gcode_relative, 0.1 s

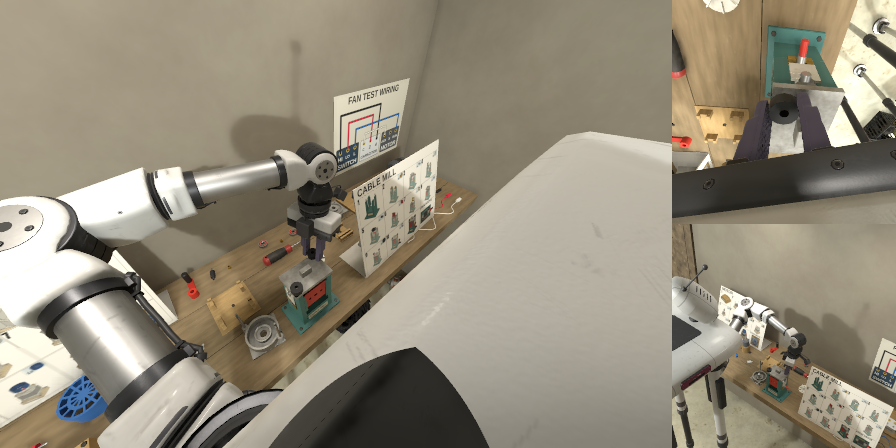R 528 -240 179, -6 16 -98, -94 -34 0, 26. Base. Camera 231 -54 608, 54 -48 -69, -66 -75 0

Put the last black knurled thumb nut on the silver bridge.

G91 G1 X-0.4 Y-0.1 Z0.0 A0.0 B0.0 C-10.3 S20.2
